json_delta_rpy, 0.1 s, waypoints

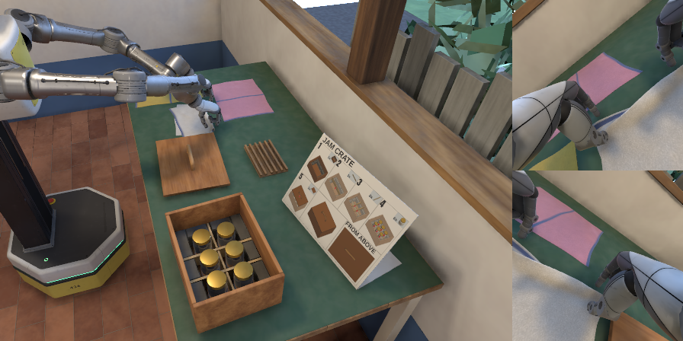R 778 -81 26, 1 3 -100, 100 -6 0, 18, tips 15 27 134, 16 75 135, 7 47 80, -11 43 71. L 788 108 25, -1 -3 -100, -100 6 0, 19, tips 15 -26 134, 16 -75 135, 7 -47 79, -11 -44 71. Base. Camera 503 -1464 1046, 25 69 -68, 95 -32 2

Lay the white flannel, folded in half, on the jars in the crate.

{"right": {"position": {"x": 0.0, "y": 0.0, "z": 10.0}, "rotation": {"roll": 0.0, "pitch": 0.2, "yaw": 0.0}, "thumb": {"thumb_x": 0.2, "thumb_y": 0.1, "thumb_z": 0.0}, "index": {"index_x": -0.5, "index_y": -0.2, "index_z": -0.1}, "middle": {"middle_x": -0.1, "middle_y": 0.1, "middle_z": 0.3}, "ring": {"ring_x": 0.0, "ring_y": -0.1, "ring_z": -0.4}}, "left": {"position": {"x": -4.7, "y": 1.6, "z": 10.0}, "rotation": {"roll": -0.2, "pitch": -0.1, "yaw": 0.5}, "grip": 0.19, "thumb": {"thumb_x": 0.2, "thumb_y": 0.0, "thumb_z": -0.3}, "index": {"index_x": -0.6, "index_y": 0.2, "index_z": -0.4}, "middle": {"middle_x": 0.0, "middle_y": -0.1, "middle_z": 0.9}, "ring": {"ring_x": 0.0, "ring_y": 0.5, "ring_z": 0.0}}, "base": {"forward": -0.3, "left": 0.1, "turn_left": 0.0}}
